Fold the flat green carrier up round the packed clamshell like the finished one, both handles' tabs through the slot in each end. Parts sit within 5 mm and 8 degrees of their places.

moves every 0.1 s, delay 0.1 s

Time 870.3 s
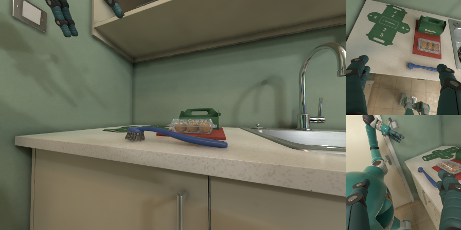C498 R552458260412512546548529583126t500425646i512574647m488574647e616520209 L451441316524575561596490474126t500575645i512426647m488426647e377442273 E532499

hold
R500496499 L500496499
R499488499501500500500e501487498 L499488498e499491503
R499479498501500499500e500478495 L499480498501500499500e498483504
R499475498e498473494 L499475498e497477502
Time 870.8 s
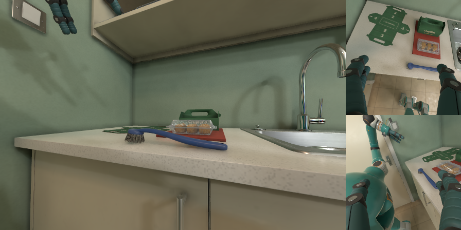C498 R551456259412512546548528583126t500425646i512574647m488574647e616520209 L450440315525575562596489474126t500575645i512426647m488426647e377443274 E532499

R499477500500500500500e496475494 L500477499e498475501
R501481501e494480492 L500481501e497475498
R502491502499500501500e492488489 L502491503499500501500e496480496
R501500502 L502500503e498489497
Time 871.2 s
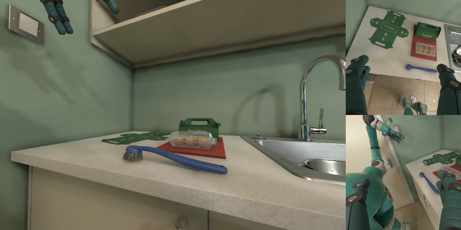C498 R551458258412512546548528583126t500425646i512574647m488574647e614521205 L449442314525574562596489474126t500575645i512426647m488426647e375444273 E532499

R501503502 Le500498499
hold
hold
hold
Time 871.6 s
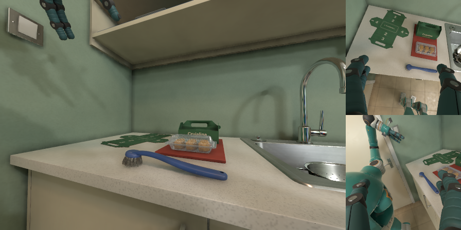C498 R551461258412512546548529583126t500425646i512574647m488574647e612522203 L450444315524575561596490474126t500575645i512426647m488426647e375443272 E532499

L499505507499500500500
L498511516499500501500
L497521527498499502500
L496529537497498503500
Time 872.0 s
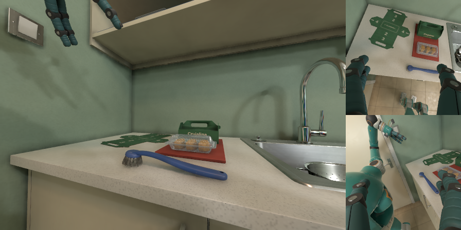C498 R551460258412512546548529583126t500425646i512574647m488574647e613522203 L449447319524576560596490475126t500575645i512426647m488426647e374443272 E532499

L495534542497498503500
L495534544497498503500
L495534544497498503500
L495535545497498503500
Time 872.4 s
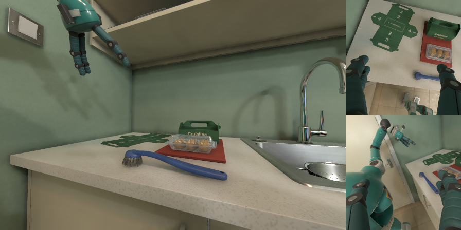C498 R551460258412512546548528583126t500425646i512574647m488574647e613522203 L447462337518580556597493478126t500575645i512426647m488426647e375444273 E532499

L495535545497498503500
L495535545497498503500
L495536545497498503500
L495535545498498503500
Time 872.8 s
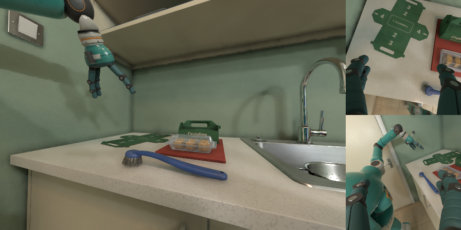C498 R551460258412512546548528583126t500425646i512574647m488574647e613522203 L445477357514584552598496481126t500575645i512426647m488426647e378444282 E532499

L495535545498498503500
L495535545497498504500
L496535545497498504500
L496535545497498503500
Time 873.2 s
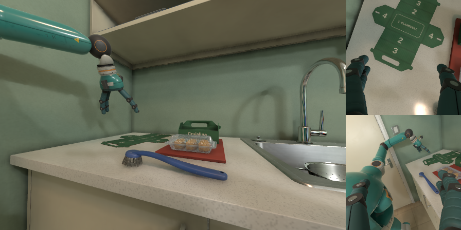C498 R551460258412512546548528583126t500425646i512574647m488574647e613522203 L443492376508587548599500484126t500575645i512426647m488426647e383448295 E532499

L495534544497498503500
L495532541498498503500
L497524531499499502500
L498515520499499501500
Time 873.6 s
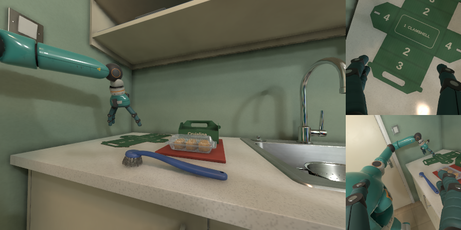C498 R551460258412512546548529583126t500425646i512574647m488574647e613522203 L441506394503590544599503486126t500575645i512426647m488426647e392458309 E532499

L499507509
hold
hold
hold
R494500503495499500500 L500507500
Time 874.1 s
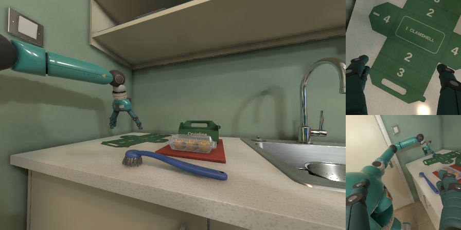C498 R551460258412512546548528583126t500425646i512574647m488574647e613522203 L441509398502590544599504487126t500575645i512426647m488426647e395461313 E532499

R488500506489498501500 L500516501
R481502510481497501500 L500525501500499500500e501502501
R475505514474497501500 L500530501
R471509516469499500500 L500525501500499500500
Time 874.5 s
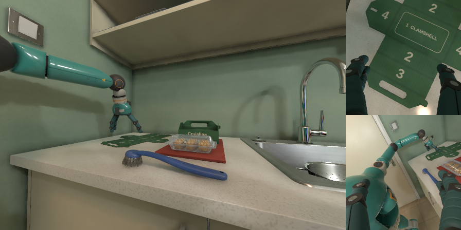C498 R546461260411518541545542579126t500425646i512574647m488574647e615516206 L441515398502590544599504487126t500575645i512426647m488426647e395462313 E532499

R470513517465501498500 L499520500
R473517517464504497500 L500514500
R477519516464508496500 L500512498
R483521515465512495500 L499506492500499500500
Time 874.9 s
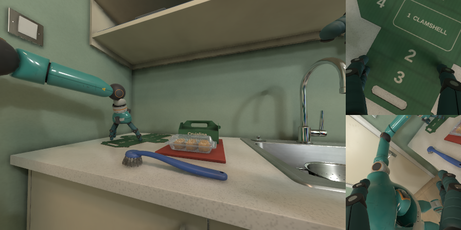C498 R534467267411537528546574549126t500425646i512574647m488574647e619501215 L441524398501590543599504488126t500575645i512426647m488426647e395464314 E532499

R488523515466514494500 L498505482500498501500
R494524516468517494500 L496504472500497501500
R498524516469520493500 L495504465499496501500t500498501
R504524515471522493500 L495504462499495501500
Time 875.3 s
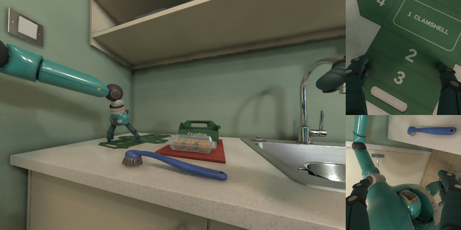C498 R528477274420556520557582497126t500425646i512574647m488574647e619488221 L440525392501589545600503492126t500577645i512426647m488426646e391461310 E532499

R508524515472524493500 L495504462499495501500t500497501
R514523514474526494500 L495504461498495501500
R518522514476528494500 L494503461498495501500
R523520514478530494500 L494503461499495501500
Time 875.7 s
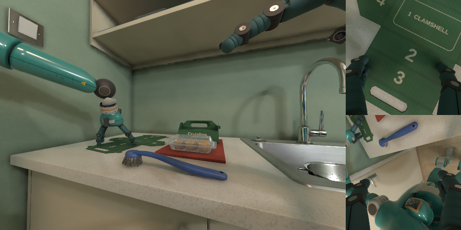C498 R532488280433572519554565446126t500425646i512574647m488574647e619480223 L438525376498589545600503499126t500576645i512426647m488425646e386455302 E532499

R526518513479530495500 L495503463499495501500t500497502m500502501
R531516511481532496500 L496503468499496501500
R534515510482533496500 L497502476499497501500t500496502
R537512509484534497500 L498495487t500496501
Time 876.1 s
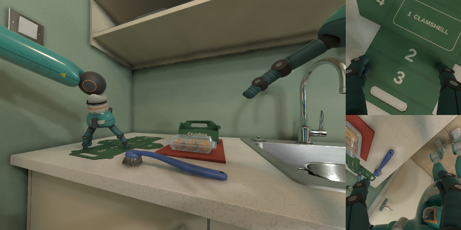C498 R543497286447582521524538411126t500425646i512574647m488574647e620474221 L436525362494589545600503506126t500576645i512426647m488425646e383448294 E532499

R538510508486534498500 L499486496m500502501
R541509505487535498500 L504473501t500499500m500501500
R543507503488535499500 L509465502t500502499m500499500
R545505500490536500500 L515461504t500503499
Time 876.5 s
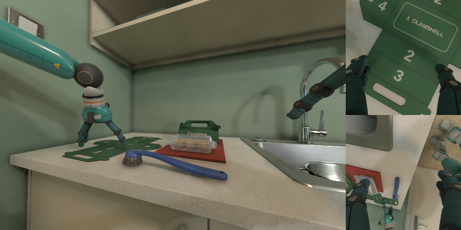C498 R561502289462589525476516404126t500425646i512574647m488574647e623470214 L436519358493590544600504508126t500572646i512426647m488427647e382445291 E532499

R545504499491536501500 L519461505
R542503497493533501500 L516468505
R537502496495528501500 L511479503
R527501496496521501500 L505490501
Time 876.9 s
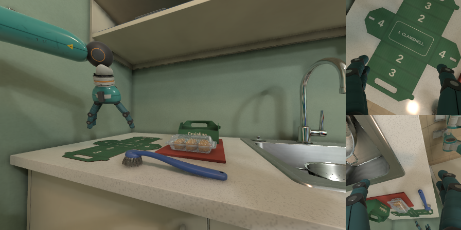C498 R580504288475592529431504428126t500425646i512574647m488574647e624467205 L442503360493590543600504507126t500575645i512426647m488425647e383447295 E532499

R518501497497514501500
R509500499499507500500 L500500501
R503500500500503500500
hold
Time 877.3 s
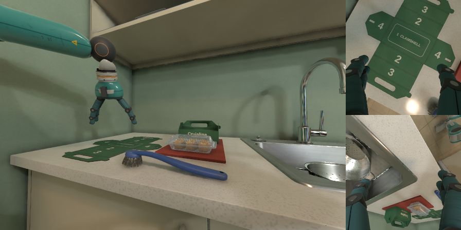C498 R589504287481593530416500445126t500425646i512574647m488574647e625466201 L444501360493590543600504507126t500575645i512426647m488425647e384448296 E532499

hold
L508498497500503501500t500496500i500504500m500505500
L517495493501508503500t500488500i500512500m500513500
L531491488503516504500t500488500i500512500
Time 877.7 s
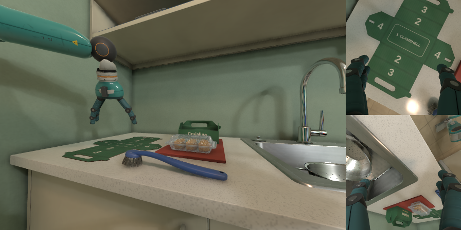C498 R589504287481593530416500446126t500425646i512574647m488574647e625466201 L445500360494590544600504506126t500574646i512427647m488427647e384449297 E532499

L544487484504523505500t500490500i500511500m500509499
L551484481504527507500t500493499i500511499m500510499e521514530
L554483480504528507500t500494500i500511500m500511500
L554483480504529507500t500495500i500511500m500511500
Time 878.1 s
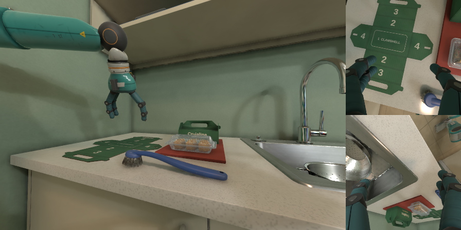C498 R589504287481593530416500446126t500425646i512574647m488574647e625466201 L462495353501587549596513476101t500560646i512443647m488442647e390454306 E532499

L554485480504529507500t500493500i500512500m500512500
L554484480504528507500t500492500i500512500m500511500
L555483480504528507500t500492500i500512500m500512500e547505528
L555483480504529507500t500492500i500512500m500512500e547499522
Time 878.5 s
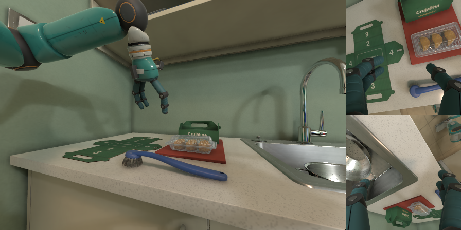C498 R589504287481593530416500446126t500425646i512574647m488574647e625466201 L485488345513585552576525440079t500552646i512457647m488456647e407460320 E532499

L554483480504529507500t500491500i500512500m500512500
L553483480504528507500t500491500i500512500m500512500
L554485480504528507500t500490500i500512500m500512500
L554484481505529507500t500488500i500512500m500513500
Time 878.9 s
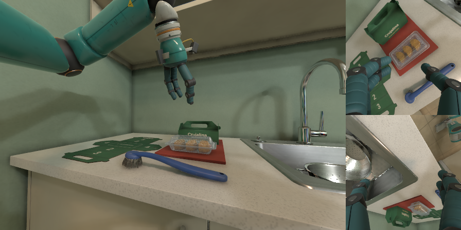C498 R589505287481593530416500446126t500425646i512574647m488574647e625466201 L509481336525584548541536416054t500542646i512471647m488470647e428459329 E532499

L554483481505529507500t500488500i500507500m500511500
L553483480504529506500t500488500i500506500m500506500
L553483480504528506500t500487500i500504500m500504500
L554483481505528507500t500496500i500502500
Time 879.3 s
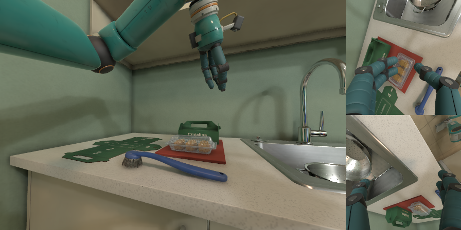C498 R589505287481593530416500446126t500425646i512574647m488574647e625466201 L533474327535584541498544410028t500528646i512482647m488483647e450456330 E532499

L555483481505529507500t500492497i500508497m500508497
L553484482504528506500t500496500i500501500m500501500
L548486483504525505500t500493498i500504499m500504499
L535489488503519504500t500486495i500509497m500509497
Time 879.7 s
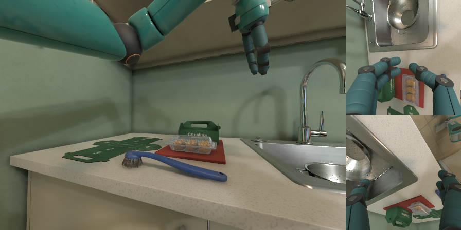C498 R589505287481593530416500446126t500425646i512574647m488574647e625466201 L556467318541586530458547422014t500518644i512487645m488488646e470451325 E532499

L522493492502512503500t500499500i500500501m500499500
L510496497501506501500t500503502i500495501m500495501
Li500493502
Lm500496501
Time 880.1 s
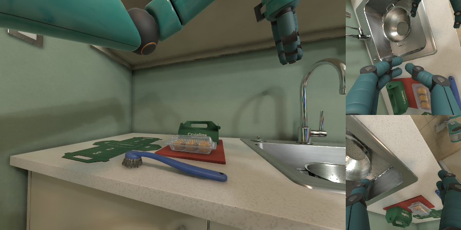C498 R589505287481593530416500446126t500425646i512574647m488574647e625466201 L567463314542588524441546434008t500513644i512489646m488489645e480448320 E532499

hold
B500500501
B502500507
B504501519
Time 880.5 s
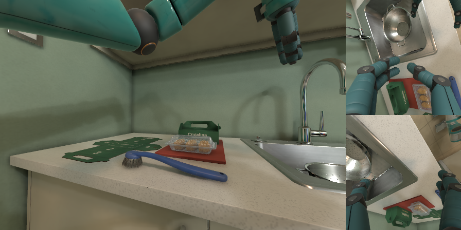C498 R589505287481593530416500446126t500425646i512574647m488574647e625466201 L567463314543587524441547434013t500516645i512485646m488485646e480448320 E532499

L500501501 B507503533
B510504546
B513504557
B514505566
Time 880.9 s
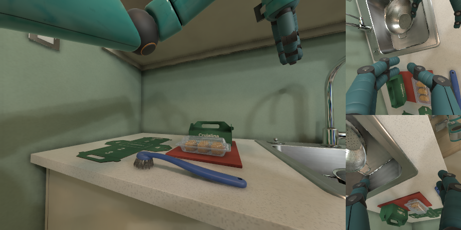C498 R589505287481593530416500446126t500425646i512574647m488574647e625466201 L567463314543587524441547434014t500516645i512485646m488485646e480448320 E532499

B515505571
B516506574
B516506574
B515506572
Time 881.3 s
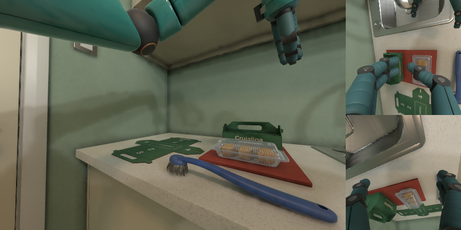C498 R589505287481593530416500446126t500425646i512574647m488574647e625466201 L567463314543587524441547434014t500516645i512485646m488485646e480448320 E532499

B514505567
B513504560
B510503550
B508503537
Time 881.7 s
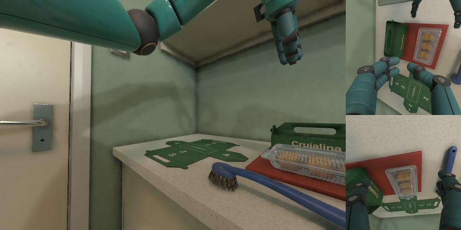C498 R589505287481593530416500446126t500425646i512574647m488574647e625466201 L567463314543587524441547434014t500516645i512485646m488485646e480448320 E532499

B505502524
B502501511
hold
hold
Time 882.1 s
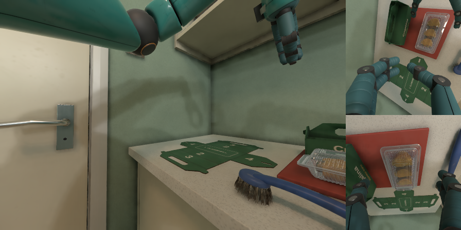C498 R589505287481593530416500446126t500425646i512574647m488574647e625466200 L567463314543587523441547434014t500516645i512485646m488485646e480448320 E532499

hold
hold
hold
hold
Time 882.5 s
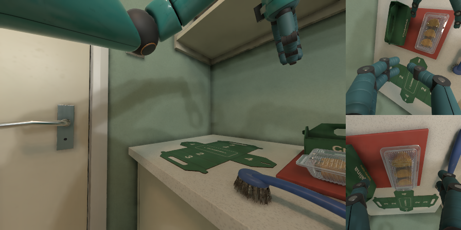C498 R589505287481593530416500446126t500425646i512574647m488574647e625466201 L567463314543587524441547434014t500516645i512485646m488485646e480448320 E532499

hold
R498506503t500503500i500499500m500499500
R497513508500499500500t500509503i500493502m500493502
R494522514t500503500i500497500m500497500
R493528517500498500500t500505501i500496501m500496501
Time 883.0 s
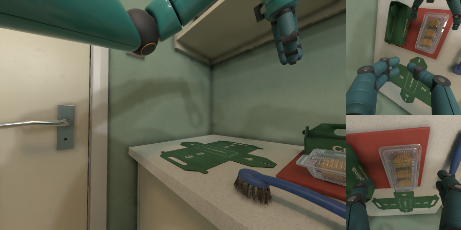C498 R588507288481593530416500445126t500429646i512572647m488572647e625467202 L567463314543587524441547434014t500516645i512485646m488485646e480448320 E532499

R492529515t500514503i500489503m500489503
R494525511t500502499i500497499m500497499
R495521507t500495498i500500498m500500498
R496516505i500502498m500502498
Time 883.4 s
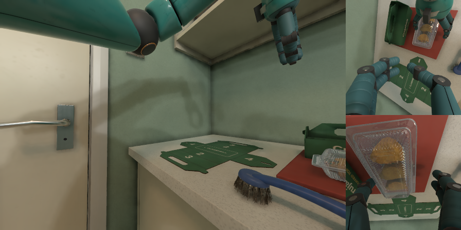C498 R585519295480593530417500444109t500437648i512563649m488563649e624473208 L567463314542587524441547434014t500516645i512485646m488485646e480448320 E532499

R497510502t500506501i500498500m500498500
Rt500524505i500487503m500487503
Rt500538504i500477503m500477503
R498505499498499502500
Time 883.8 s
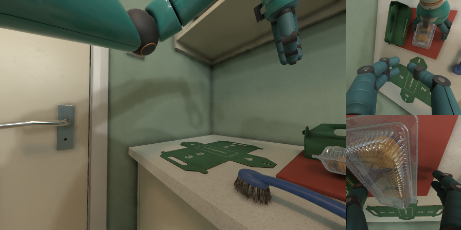C498 R585522296482593531417502444113t500431645i512561648m488561648e624475209 L567463314543587524441547434014t500516645i512485646m488485646e480448320 E532499

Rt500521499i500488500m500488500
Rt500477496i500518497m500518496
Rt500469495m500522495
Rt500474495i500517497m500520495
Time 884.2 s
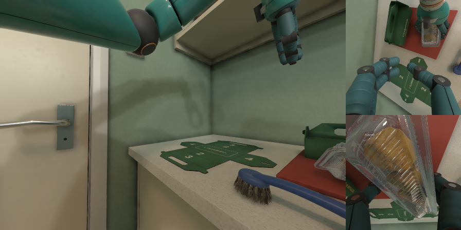C498 R584523296480593529418500443077t500454648i512547650m488550649e624476210 L567463314542587524441547434014t500516645i512485646m488485646e480448320 E532499

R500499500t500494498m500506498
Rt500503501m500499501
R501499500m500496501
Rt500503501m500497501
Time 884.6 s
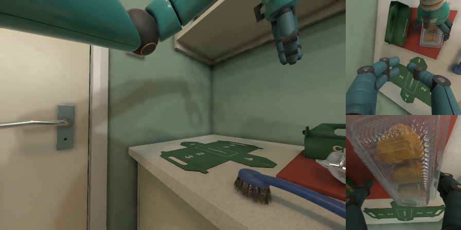C498 R584523296480593529418500443116t500432645i512563647m488567646e624476210 L567463314543587524441547434014t500516645i512485646m488485646e480448320 E532499

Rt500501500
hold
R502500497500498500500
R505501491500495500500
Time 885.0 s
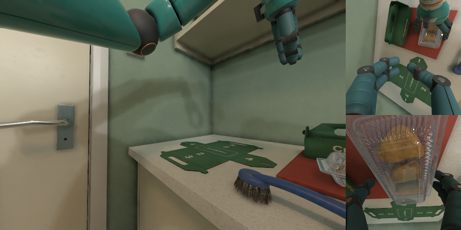C498 R584523296480593529418500443112t500435645i512564647m488564646e624475210 L567463314543587524441547434014t500516645i512485646m488485646e480448320 E532499

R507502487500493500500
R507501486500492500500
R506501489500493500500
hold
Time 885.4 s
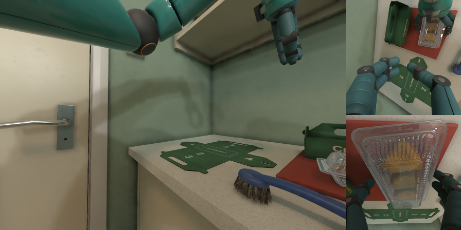C498 R587523291477593528423500436112t500435645i512564647m488564646e625475205 L567463314543587524441547434014t500516645i512485646m488485646e480448320 E532499

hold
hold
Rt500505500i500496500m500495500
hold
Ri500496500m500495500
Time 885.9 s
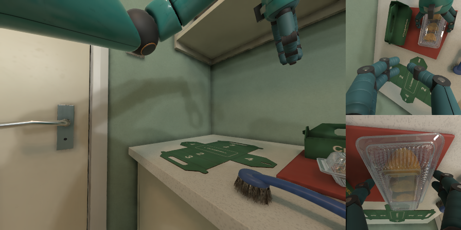C498 R588524290476593527425500434110t500436645i512563647m488563646e625475204 L567463314543587524441547434014t500516645i512485646m488485646e480448320 E532499

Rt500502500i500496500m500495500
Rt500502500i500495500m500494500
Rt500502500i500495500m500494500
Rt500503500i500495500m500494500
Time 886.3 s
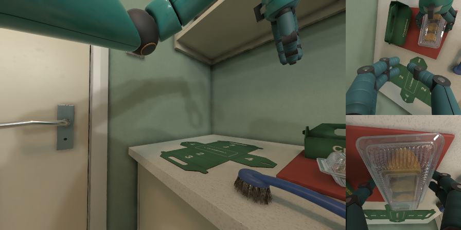C498 R588524290476593527425500434098t500441646i512556647m488555646e625475204 L567463314543587524441547434014t500516645i512485646m488485646e480448320 E532499

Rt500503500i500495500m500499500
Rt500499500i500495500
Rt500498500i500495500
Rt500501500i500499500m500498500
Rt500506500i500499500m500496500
